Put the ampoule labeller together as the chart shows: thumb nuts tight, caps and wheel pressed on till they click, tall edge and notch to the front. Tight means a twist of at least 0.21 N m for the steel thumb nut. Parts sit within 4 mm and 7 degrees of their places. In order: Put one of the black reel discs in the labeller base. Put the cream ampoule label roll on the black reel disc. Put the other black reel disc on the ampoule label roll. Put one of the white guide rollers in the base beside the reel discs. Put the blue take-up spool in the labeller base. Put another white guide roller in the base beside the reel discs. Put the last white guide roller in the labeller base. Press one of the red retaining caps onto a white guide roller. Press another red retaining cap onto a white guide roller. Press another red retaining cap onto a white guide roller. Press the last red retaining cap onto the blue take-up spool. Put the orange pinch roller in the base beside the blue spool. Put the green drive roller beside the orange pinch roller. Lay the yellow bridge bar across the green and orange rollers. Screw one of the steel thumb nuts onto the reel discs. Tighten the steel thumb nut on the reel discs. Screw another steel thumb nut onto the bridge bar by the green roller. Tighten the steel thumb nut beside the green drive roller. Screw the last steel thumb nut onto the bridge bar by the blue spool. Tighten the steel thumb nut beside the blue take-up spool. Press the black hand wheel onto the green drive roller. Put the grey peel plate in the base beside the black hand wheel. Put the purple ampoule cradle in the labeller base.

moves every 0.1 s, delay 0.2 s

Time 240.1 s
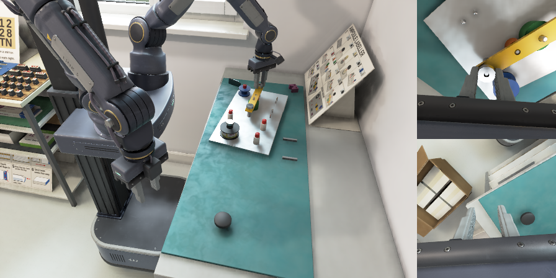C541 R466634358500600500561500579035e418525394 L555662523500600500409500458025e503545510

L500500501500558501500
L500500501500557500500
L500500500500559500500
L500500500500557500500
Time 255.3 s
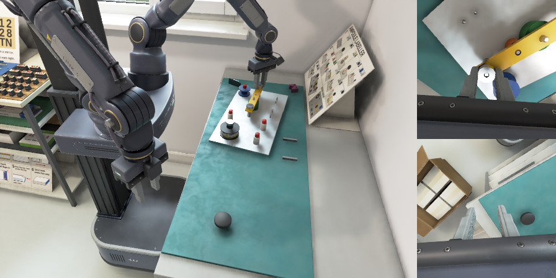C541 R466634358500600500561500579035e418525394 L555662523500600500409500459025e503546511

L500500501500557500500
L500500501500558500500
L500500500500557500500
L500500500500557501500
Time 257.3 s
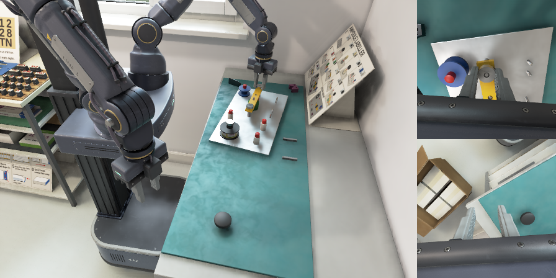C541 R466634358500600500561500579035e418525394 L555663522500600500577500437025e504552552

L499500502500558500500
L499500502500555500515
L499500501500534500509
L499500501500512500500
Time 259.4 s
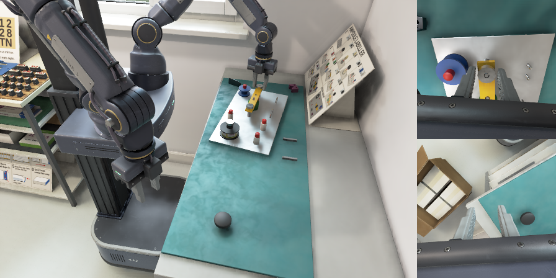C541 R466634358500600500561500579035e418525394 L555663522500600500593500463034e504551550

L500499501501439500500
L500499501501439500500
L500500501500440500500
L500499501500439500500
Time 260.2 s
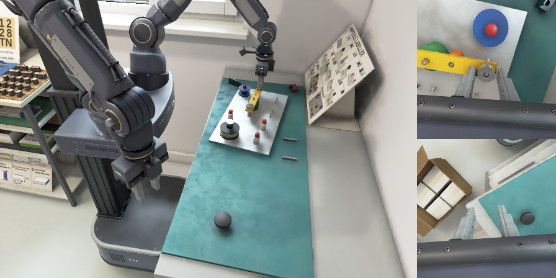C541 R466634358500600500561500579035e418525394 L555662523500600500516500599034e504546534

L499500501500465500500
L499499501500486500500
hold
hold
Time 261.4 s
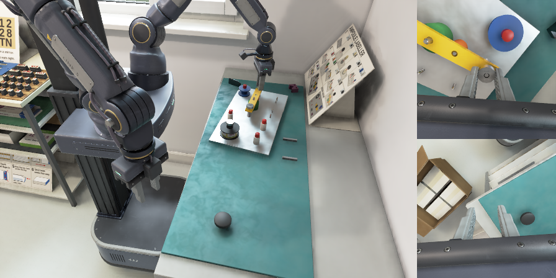C541 R466634358500600500561500579035e418525394 L555663523500600500500500600025e504545531

L499499500500554500500
L499499500500553500500
L499499500500554500500
L499499500500551500500
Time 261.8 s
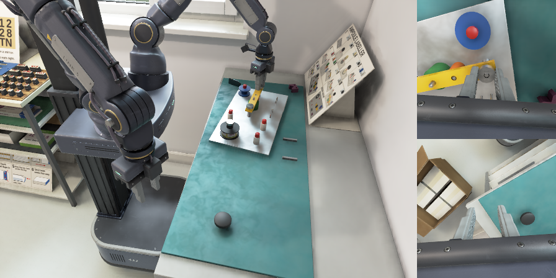C541 R466634358500600500561500579035e418525394 L555663522500600500571500570025e504547539

L499499500500532500500
L499499500500511500500
hold
L499499501500500500500
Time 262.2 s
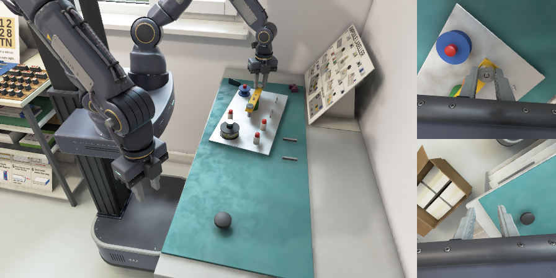C541 R466634358500600500561500579035e418525394 L555663522500600500598500519025e504549545

hold
L499499501500502500500
L499499501500511500500
L499499500500521500500
L499499500500526500500
L499499501500527500500
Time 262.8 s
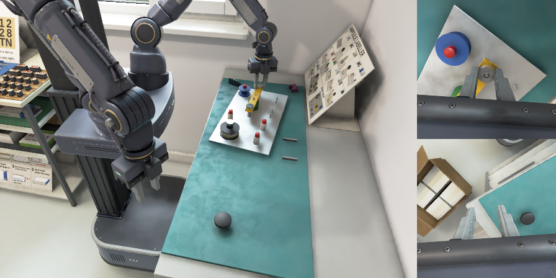C541 R466634358500600500561500579035e418525394 L555663522500600500599500513025e504549546

L499499501500527500500
L499499501500527500500
L499499501500527500500
L499499501500526500500
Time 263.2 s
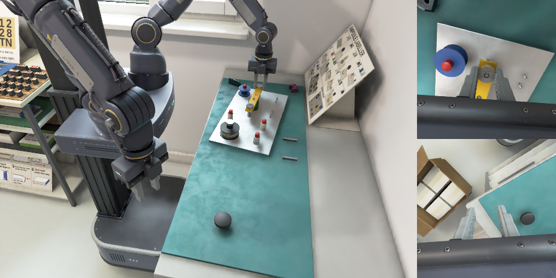C541 R466634358500600500561500579035e418525394 L555663522500600500597500474025e504551549

L499499500500496500500
hold
hold
hold
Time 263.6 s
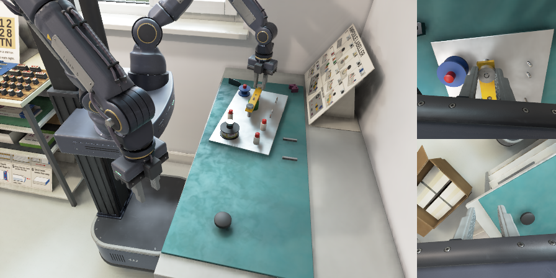C541 R466634358500600500561500579035e418525394 L555663522500600500588500452025e504552550

hold
L499499500500505500500
L499499500500510500500
L499499500500513500500
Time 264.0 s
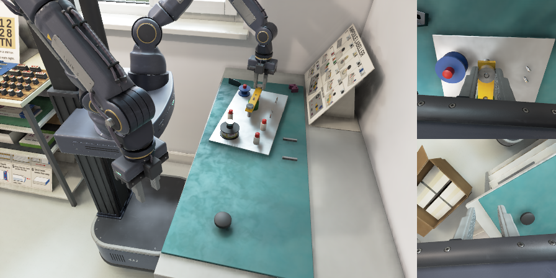C541 R466634358500600500561500579035e418525394 L555663522500600500591500458025e504551550

L499499500500512500500
L499499500500509500500
hold
hold
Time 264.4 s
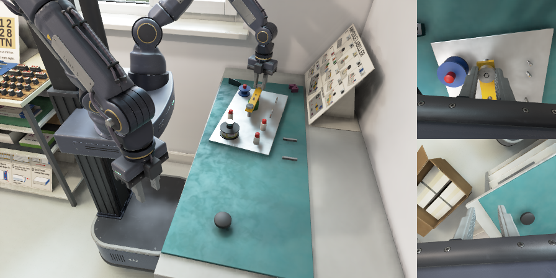C541 R466634358500600500561500579035e418525394 L555663522500600500583500445025e504552551

L499499500500501500514
L499499500500501500507
hold
hold
hold
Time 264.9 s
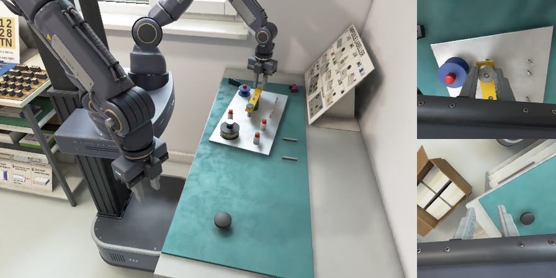C541 R466634358500600500561500579035e418525394 L555663522500600500582500443031e504552551

hold
R501500501500500500523 L499498501500500500504
R508505502 L498489502500498500500
R518511503 L494478505499495500500
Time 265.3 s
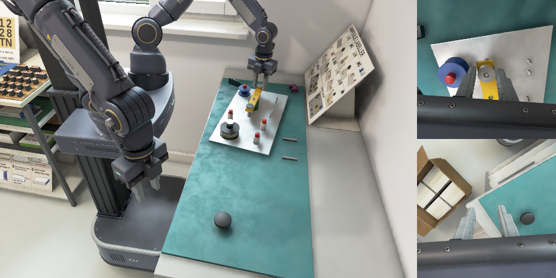C541 R466634358500600500561500579035e418525394 L555663522500600500582500443032e504552551

R531518505 L482471515499484500500
R542525507 L469468527500473500500
R546530508 L461470534500465500500
R548532509 L458473536500459500500
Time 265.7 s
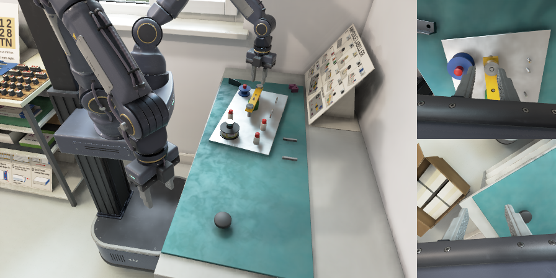C541 R474639359500600500561500579058e436523398 L551655525500600500588500452036e498546553

R548532509 L459478535500457501500
R547532508 L460481534500457501500
R542532507 L459482535500456501500
R535529506 L457482536500457501500
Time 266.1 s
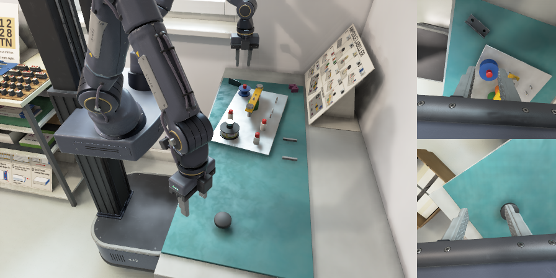C541 R494652363499600500561500579058e464531399 L535644540501600500600499507036e478533555

R524522504 L457483536500462501500
R514515503 L458486535500467500500
R505507501 L468491527500477500500
R501502500 L479496518500487501500
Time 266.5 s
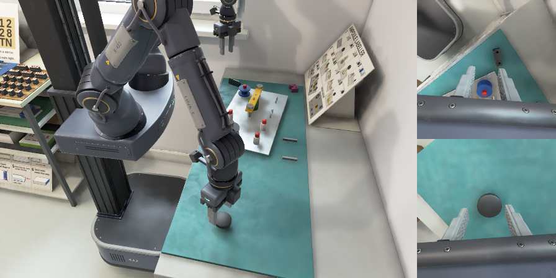C541 R509665365499600500561500579058e479542398 L518636555500600500578500563036e458526554

L490499509500495501500
hold
hold
L499500500
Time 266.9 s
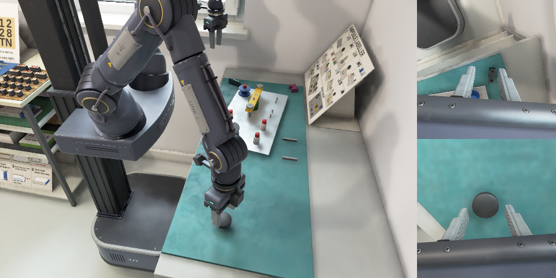C541 R511667365500600500561500579058e481544398 L508634563500600499561500579036e449524552

hold
hold
hold
R499500499
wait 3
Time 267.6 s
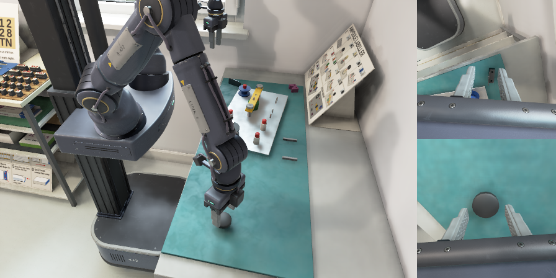C541 R511667365500600500561500579058e481544398 L508634563500600500561500579036e450524552

R498507500
R497515500
R498516500
R499512500
R499506500
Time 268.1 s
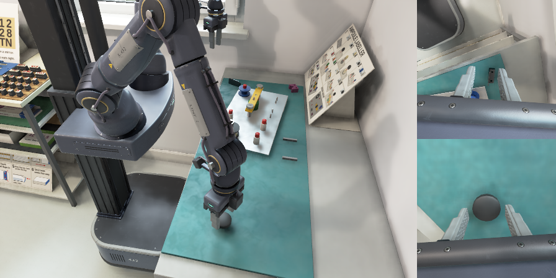C541 R510670365500600500561500579058e482546396 L508634563500600500561500579036e450524552

hold
hold
R499500500500500500460
R499500500500500500460
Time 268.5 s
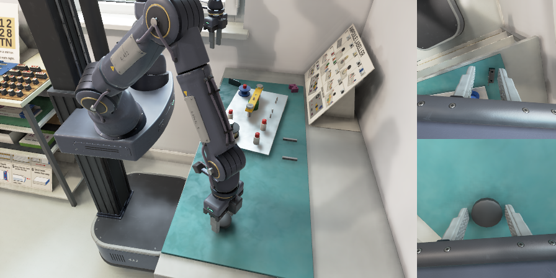C541 R510674365500600500561500579058e484548395 L508634563500600500561500579036e450524552

R499500500500500500460
R499499500500500500460
R499499500500500500490
R499500500500500500490
R499500500500500500490
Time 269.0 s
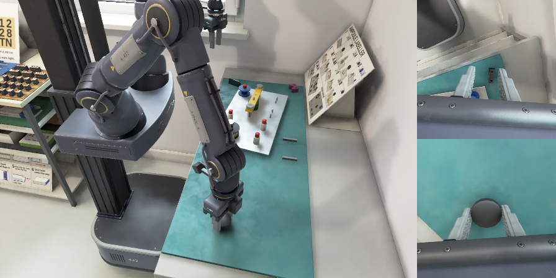C541 R510674365500600500561500579046e484548395 L508634563500600500561500579036e450524552

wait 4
R500492503
R502484510
R507480527
R511481544
R514483555
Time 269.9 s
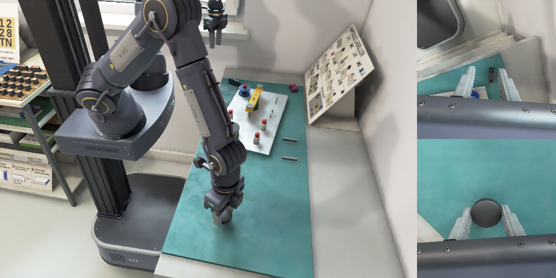C541 R511670368500600500561500579046e483545397 L508634563500600500561500579036e450524552

R515485560e499489544
R516488562e499492545
R516489562e498495544
R516490561e497497542
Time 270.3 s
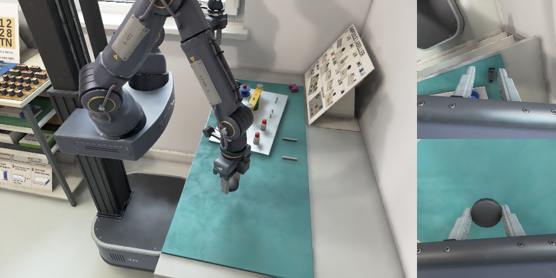C541 R517663392500600500561500579046e481539413 L508634563500600500561500579036e450524552

R516491561e496500541
R516492562e496502540
R516492562e495504539
R516492563e495506538
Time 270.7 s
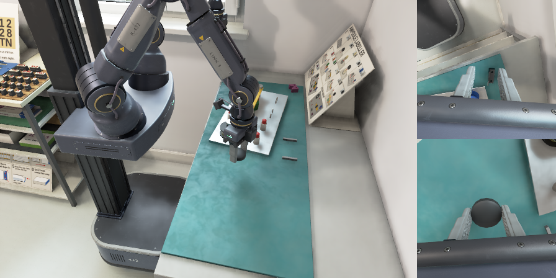C541 R525659418500600499561501579046e480538432 L508634563500600500561500579036e450524552

R515493561501500500500e495509536
R515493561
R516494562
R516494562
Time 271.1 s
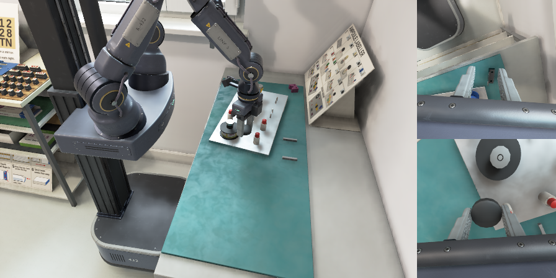C541 R532656444500600500562500579046e478541449 L508634564500600500561500579036e450524552

R516495561
R516496562
R515497560
R515498557e504527526
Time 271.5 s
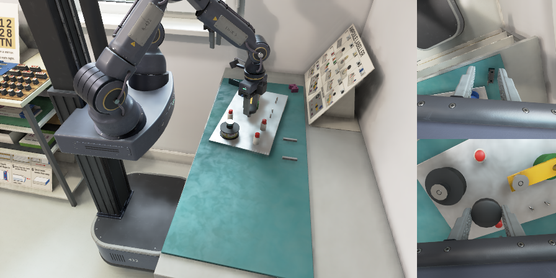C541 R539654471500600500561501579046e477547462 L508634564500600500561500579036e449524552

R514500553e505529524
R510503541
R507504528
R503504513
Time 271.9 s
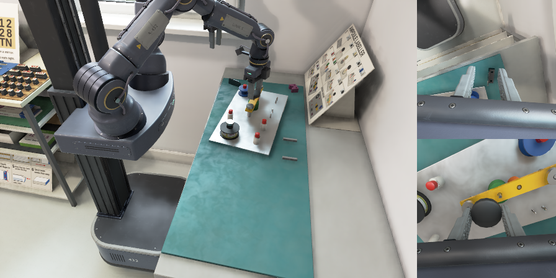C541 R546654495500600499561501579046e478558474 L508634564500600499561500579036e449524552

R500503503
hold
hold
hold
